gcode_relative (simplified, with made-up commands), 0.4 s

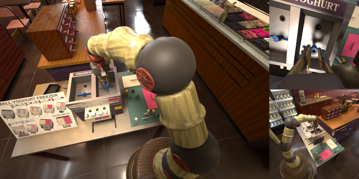R 540 264 298, -1 0 -100, 27 -96 0, 23. Base. Camera 48 179 887, 57 -12 -81, -21 -98 0

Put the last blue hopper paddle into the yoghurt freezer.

G91 G1 X-0.9 Y-0.1 Z-9.2 A0.0 B0.0 C0.0 S0.8
